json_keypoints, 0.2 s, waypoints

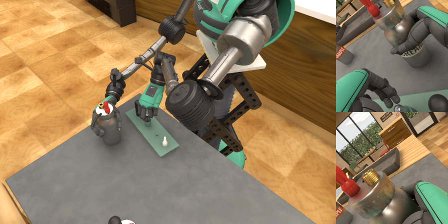R 459 201 92, -29 92 -26, 95 30 1, 48, tips 15 13 123, 21 75 124, 4 78 124, -12 82 121, -27 87 108. L 316 144 77, 0 0 -100, -63 -77 0, 18, tips 15 -30 125, 23 -62 126, 7 -63 126, -10 -40 66, -21 -39 60. Base. Camera 355 781 794, -12 -66 -74, -98 18 1
{"right": {"points": [493.4, 90.7, 123.3, 426.5, 191.1, 91.4, 491.6, 211.5, 92.0], "thumb": [15.2, 13.3, 123.1], "index": [20.7, 75.5, 124.4], "middle": [4.5, 77.6, 124.4], "ring": [-12.3, 82.3, 120.9], "little": [-26.8, 86.7, 108.2]}, "left": {"points": [315.3, 144.2, 197.1, 303.6, 129.3, 77.1, 327.5, 158.4, 77.1], "thumb": [15.4, -30.0, 124.6], "index": [23.4, -62.4, 125.8], "middle": [6.6, -62.9, 125.5], "ring": [-10.2, -40.1, 66.1], "little": [-21.3, -38.8, 59.6]}, "base": [0.0, 0.0, 0.000]}

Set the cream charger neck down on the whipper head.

{"right": {"points": [493.9, 90.4, 121.9, 433.8, 192.8, 90.1, 485.0, 208.9, 90.2], "thumb": [16.4, 53.3, 113.2], "index": [20.3, 53.6, 120.3], "middle": [4.8, 62.9, 119.6], "ring": [-11.7, 74.7, 119.9], "little": [-27.8, 84.7, 108.2]}, "left": {"points": [315.7, 144.8, 185.0, 306.0, 131.8, 65.1, 326.4, 156.6, 65.0], "thumb": [15.4, -32.6, 124.6], "index": [23.4, -59.3, 125.7], "middle": [6.6, -61.1, 125.4], "ring": [-10.2, -40.1, 66.2], "little": [-21.0, -38.9, 59.6]}, "base": [0.0, 0.1, 0.000]}
